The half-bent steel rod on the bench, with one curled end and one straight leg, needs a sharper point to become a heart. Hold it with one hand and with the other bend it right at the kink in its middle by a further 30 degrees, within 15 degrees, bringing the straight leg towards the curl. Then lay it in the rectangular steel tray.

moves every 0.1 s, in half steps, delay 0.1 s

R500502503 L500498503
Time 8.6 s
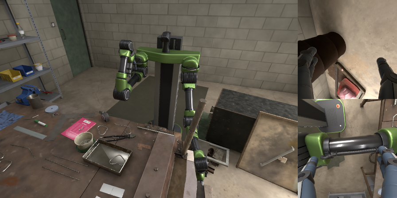C533 R464621530500600500468500405126t500425646i512574647m488574647e448644483 L588775375501588452532545583126t500575645i512426647m488426647e582706474

hold
R500500503
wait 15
R500498503501500499500 L504500504t500499500i500501500m500501500
R500488503510500496500 L525500510500496500500t500491500i500509500m500509500
R500474503521500494500 L552500515500490500500t500488500i500512500m500512500
R500460503533500489500 L576500520497486500500t500489500i500511500m500511500
R501448504543500485500 L589500526497484500500t500489500i500511500m500511500
R501438504552500482500 L596500534497482500500t500489500i500511500m500511500
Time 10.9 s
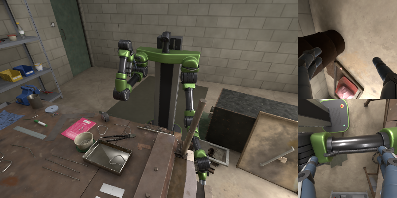C533 R464617530504599511468512406126t500425646i512574647m488574647e448645483 L595775377504588452528545585107t500563646i512438647m488438647e586707476

R500428506560500480500 L597498541497482500500t500489500i500511500m500511500
R501416504567500479500 L591498549494484500500t500489500i500511500m500511500
R500406503573500476500 L585496555494486500500t500489498i500511497m500511497
R499394499579500474500 L572494561493490498500t500489493i500511493m500511493
R496384493583500472500 L560490565493492498500t500488488i500512487m500512487
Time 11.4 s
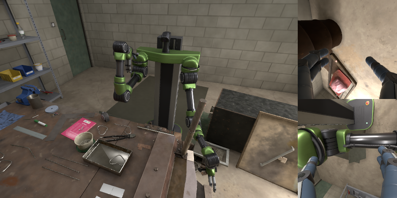C533 R465602531517585550473553420126t500425646i512574647m488574647e449649484 L613775385508586450519548586073t500546645i512456645m488456645e592714485

R492374486586500470500 L542486570492496497500t500488486i500512487m500512487
R488366475589500470500 L528480575490500498500t500489490i500511491m500511491
R485362463592500470500 L509476578490504498500t500489494i500510495m500510495
R481360450593500469500 L497470582489506497500t500501500i500499500m500499500
R477364437593500469500 L481464583489510497500t500493497i500506498m500506498
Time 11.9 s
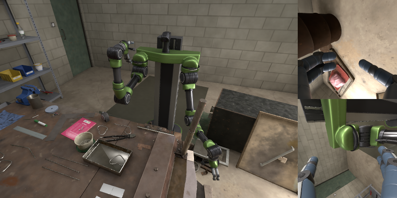C533 R464579529528546584485589456126t500425646i512574647m488574647e449654485 L619772397510584446518552584041t500530630i512472631m488472631e592720497

R474368424592500470500 L471460584489512497500t500498499i500501499m500501499
R471380415588500471500 L462456583489514497500t500491496i500507497m500507497
R468392409583500472500 L457454583489516497500t500498500i500503500m500503500
R468410409575500475500 L456454576490516495500t500497499i500503499m500503499
R472428417565500479500 L457458569492514497500t500501502i500500501m500500501
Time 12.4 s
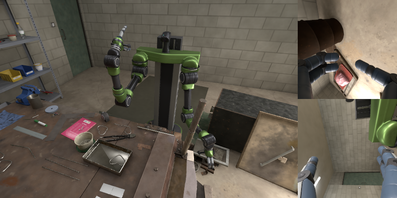C533 R458551513531481593506598518126t500425646i512574647m488574647e449662486 L613764413507579439527558577029t500523628i512477630m488477630e587728519

R480452440546500485500 L470470550494510497500t500498500i500501500m500501500
R489474467 L483482529t500501501i500499501m500499501
Li500500501m500500501
Lt500501501
hold
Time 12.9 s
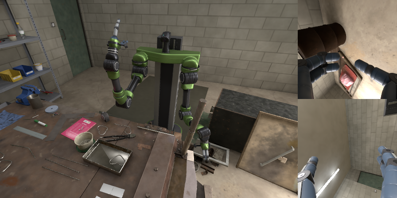C533 R455543503529457585514590541126t500425646i512574647m488574647e450665487 L609759421505577436532559574029t500523629i512477630m488477630e585729526

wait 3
R500500506
R501500507
hold
R501500507
hold
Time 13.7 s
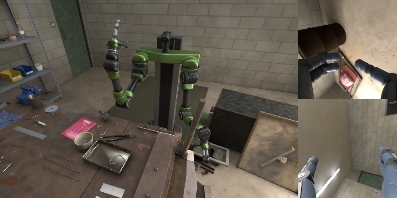C533 R455542504529456585514590542126t500425646i512574647m488574647e450665487 L609759421505577436532559574029t500524630i512477631m488477631e585729526

hold
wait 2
R501496504e501496501 L500494503e502494493
R501486504e501488501 L500486503e502484493
R501474504e501476501 L500474503e502472493
R501464504e501464501 L501464501e502462493
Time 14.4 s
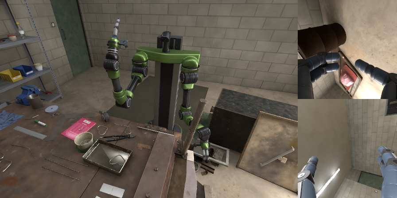C533 R455541504529456585514590542126t500425646i512574647m488574647e450663487 L609757421505577436532559574029t500524630i512477631m488477631e585727526

R500454503e500454500 L500452500e502452493
R500444503e500444500 L500442500e500446492
R500432503e500434497 L499432501e502442490
R500432503e500434497 L500432503e502440490
R501432504e500436497 L500432503e502440490
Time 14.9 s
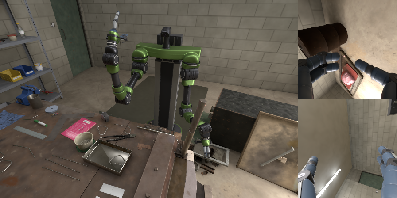C533 R455530504529456585514590542126t500425646i512574647m488574647e449653487 L609746421505577436532560574029t500524630i512477631m488477631e585718526

R500440503e500442500 L501440501e500440492
R500442503e501444501 L501442501e500440492
R500444503e501444501 L501442501e502440493
R501442504e500442500 L500440503e500440492
R501442504e500444500 L500442503e500440492
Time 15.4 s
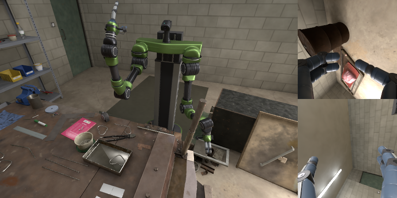C533 R455520504529456585514590542126t500425646i512574647m488574647e449643487 L609736421505577436532559574029t500524630i512477631m488477631e585709526

R501440504e500442500 L500440503e500440492
R501442504e500444500 L500442500e500440492
R500442503e501444501 L500442500e500440492
R500442503e500442500 L500440500e500440492
R500442503e500444500 L500442503e500440492
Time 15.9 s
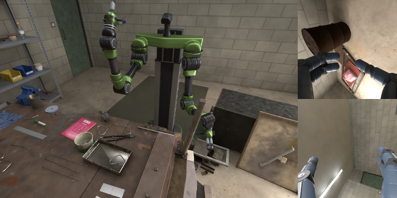C533 R455507504529456585514590542126t500425646i512574647m488574647e449630487 L609724421505577436532559574029t500524630i512477631m488477631e585695526

R500442506e500444500 L500442503e500440492
R500444506e501446501 L500444503e502440493
R500442506e501444501 L501442501e500440492
R501440504e500442500 L501440501e502440490
R500442503e500442500 L501442501e502440490
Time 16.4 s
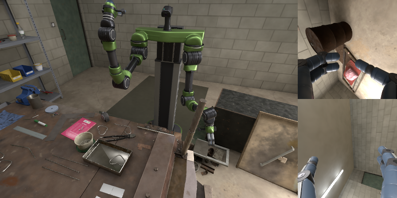C533 R455496504528456585514590542126t500425646i512574647m488574647e449619487 L609713421505577436532559574029t500524630i512477631m488477631e585684526

R500442503e500442500 L500440503e500440492
R500442503e501444501 L500442503e500440492
R501442504e501444501 L500442503e500440492
R501444504e501444501 L500444503e500440492
R501444504e501444501 L501442501e502440490
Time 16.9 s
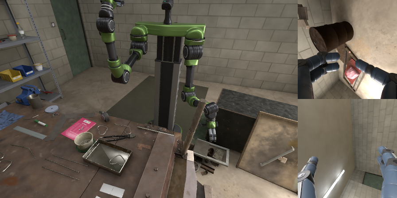C533 R455485504529456585514590542126t500425646i512574647m488574647e449608487 L609701421505577436532559574029t500524630i512477631m488477631e585673526

R501442504e500442500 L501440501e502440490
R501442504e500442500 L501440501e502440490
R501442504e500442500 L499440501e502440490
R501444504e500444500 L500444503e500440492
R500448503e501448501 L500448503e500440492
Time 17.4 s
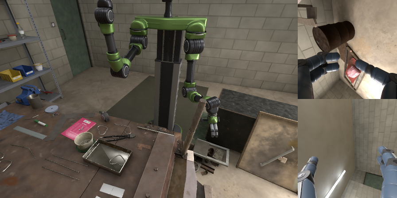C533 R455474504529456585514590542126t500425646i512574647m488574647e450597487 L609690421505577436532559574029t500524630i512477631m488477631e585662526

R498456504e501456504 L500456503e500442494
R498466504e501466504 L500466503e502454493
Le500470492
hold
R501494504
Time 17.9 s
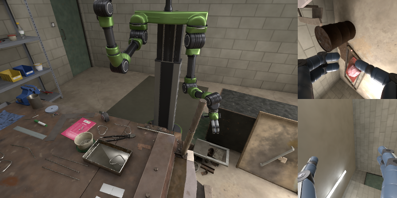C533 R455468504529456585514590542126t500425646i512574647m488574647e450591488 L609684421505577436532559574029t500524630i512477631m488477631e585654526

hold
hold
R501498504 L501498501
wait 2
R491502476516500494500 L469484496499518499500
R481504444535500487500 L438468492499536499500
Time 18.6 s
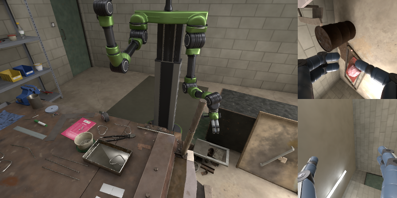C533 R455468504529456585514590542126t500425646i512574647m488574647e450591487 L609684421505577436532559574029t500524630i512477631m488477631e585654526

R470510411552500482500 L404454487497556497500
R461520389565500479500 L384446489497566494500
R455534371572500475500 L370444494499574493500
R451546361576500474500 L367444500499576490500
R456552372569500477500 L382454505499570490500
